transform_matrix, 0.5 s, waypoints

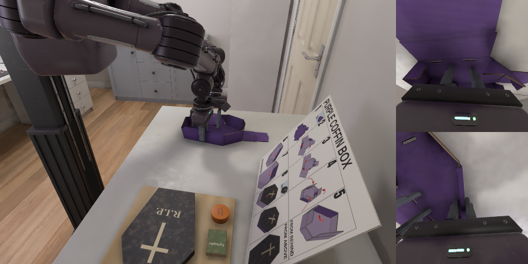R 424 1 825, 0 1 -100, -39 -92 -1, 14. L 466 95 818, -8 -47 -88, 98 -18 0, 38. Base. Camera 388 -748 1320, 2 84 -54, 100 -3 -2
right matrix: 0.922 -0.387 0.005 0.424 -0.387 -0.922 0.013 0.001 -0.001 -0.014 -1.000 0.825; gripper: 0.014
left matrix: 0.160 0.984 -0.082 0.466 0.865 -0.180 -0.468 0.095 -0.475 0.003 -0.880 0.818; gripper: 0.038
base: 0.000 0.000 0.000

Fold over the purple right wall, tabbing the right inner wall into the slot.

right matrix: 0.922 -0.386 -0.001 0.424 -0.386 -0.922 0.001 0.000 -0.001 0.000 -1.000 0.823; gripper: 0.004
left matrix: 0.160 0.984 -0.083 0.464 0.867 -0.181 -0.464 0.094 -0.471 0.002 -0.882 0.810
